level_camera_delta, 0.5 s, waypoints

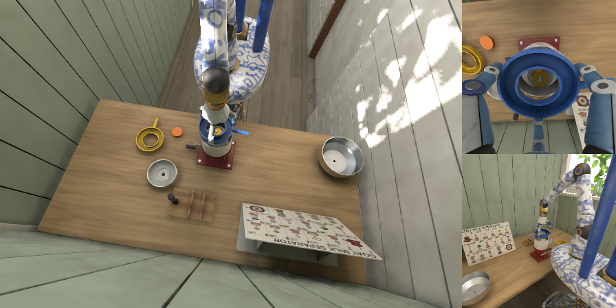R -13 691 398, 0 100 1, 74 1 -67, 122, tips 0 -70 148, 59 34 148, -59 33 148. Base. Camera 942, 6 92 39, 100 -6 0

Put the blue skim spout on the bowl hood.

R502537500500500500485t500514502i478488501m522489501
